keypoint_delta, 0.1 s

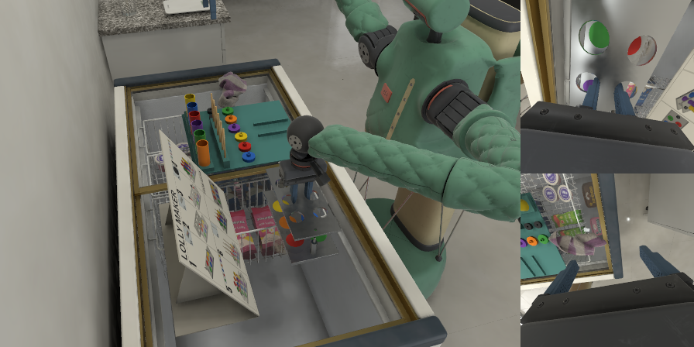R -188 633 1606, 0 100 0, -32 0 95, 110. L 107 821 815, 0 100 0, -97 0 -26, 26. Base. Camera 906, 0 67 74, 100 0 0

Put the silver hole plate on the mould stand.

R500500499499500501499500501 L500508497524499506475500493
